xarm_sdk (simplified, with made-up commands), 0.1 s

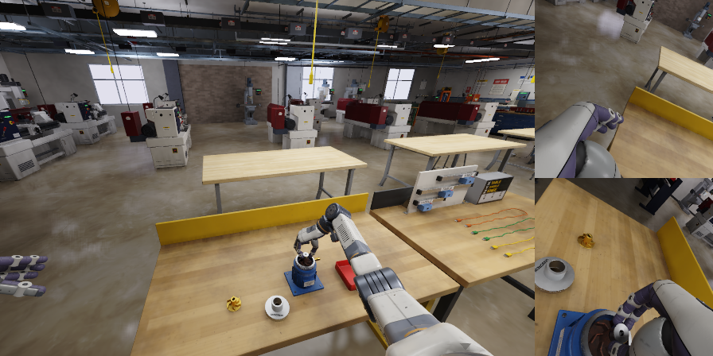R 566 -554 1015, 0 0 -100, 70 71 0, 18, tips 16 29 124, 24 62 125, 7 63 125, -10 43 56, -22 42 51. L 612 144 1314, 9 -81 -58, -97 -20 14, 96, tips 15 12 123, 21 -106 124, 4 -106 125, -13 -107 122, -28 -104 102. Base. Camera 126 -52 1642, 75 -53 -40, -57 -82 0
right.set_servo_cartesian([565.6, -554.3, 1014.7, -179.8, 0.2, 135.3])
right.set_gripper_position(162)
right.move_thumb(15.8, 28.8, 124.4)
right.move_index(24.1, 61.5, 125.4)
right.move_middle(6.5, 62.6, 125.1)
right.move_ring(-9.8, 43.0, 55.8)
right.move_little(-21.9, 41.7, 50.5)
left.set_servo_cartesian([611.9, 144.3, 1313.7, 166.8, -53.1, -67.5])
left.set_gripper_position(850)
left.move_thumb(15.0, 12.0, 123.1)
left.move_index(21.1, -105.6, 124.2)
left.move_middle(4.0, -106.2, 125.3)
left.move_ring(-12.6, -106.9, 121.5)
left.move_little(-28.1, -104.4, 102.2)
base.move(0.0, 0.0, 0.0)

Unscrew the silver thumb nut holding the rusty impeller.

right.set_servo_cartesian([565.9, -555.7, 1014.7, -179.8, 0.2, 125.3])
right.set_gripper_position(213)
right.move_thumb(15.8, 24.8, 124.4)
right.move_index(24.1, 65.5, 125.4)
right.move_middle(6.5, 66.6, 125.1)
right.move_ring(-9.9, 43.3, 55.7)
right.move_little(-21.2, 40.9, 51.2)
left.set_servo_cartesian([612.0, 143.7, 1313.7, 166.8, -53.1, -67.6])
base.move(0.1, 0.0, 0.0)
